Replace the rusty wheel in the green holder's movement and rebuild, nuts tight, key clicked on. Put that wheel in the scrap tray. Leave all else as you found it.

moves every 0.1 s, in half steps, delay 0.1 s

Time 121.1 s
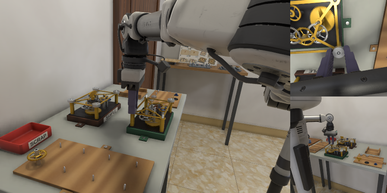C518 R491554378500600500499500400023e530496297

R498498501501382502500e497508499
R498498501501382502500
R498498501500382500500e499504498
R498498501500382500500e500500500
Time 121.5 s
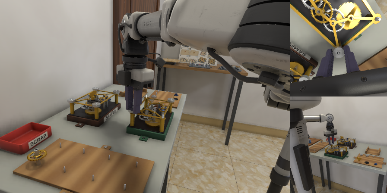C518 R491554378500600500576500435023e530495297

R498498501501392502510
R500500500501432502507
R500500500500474500500
hold
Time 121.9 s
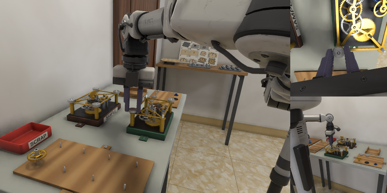C518 R491554378500600500600500493024e531493298

hold
hold
R499500498500508500500
R499500498500548500500
R500500500500590500500
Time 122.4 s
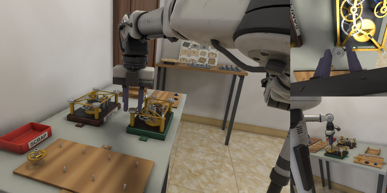C518 R491554378500600500600500491030e531493298

R501500502500610500500e484544494
R501500502500614500500
R500500500500616500500
R500500500498616501500
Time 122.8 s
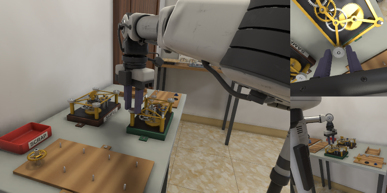C518 R491554378500600500567500426030e529501296

R500500500498616501500e485540503
R500500500500616500500
R500500500500614500500e496516501
R500500500500614500500e501494502
